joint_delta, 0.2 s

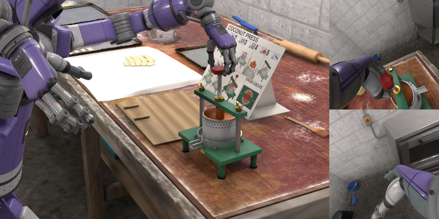R joints 90 131 -28 122 105 -77 114, 302 -459 1324, 72 32 -61, 12 -93 -34, 96, tips 15 -12 123, 21 106 124, 4 106 125, -13 107 122. L joints 102 52 -57 76 94 -80 -27, 584 268 1115, 0 1 -100, -65 76 1, 44, tips 16 -17 124, 24 -75 125, 6 -75 125, -10 -40 59. Torso joints 461. Base. Camera 470 -1335 1678, -3 92 -40, 100 3 -3

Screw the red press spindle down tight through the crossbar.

R499500503500501499501500 L534406513294583352160486t499480496i499511498m500512497r500500499 B500500500
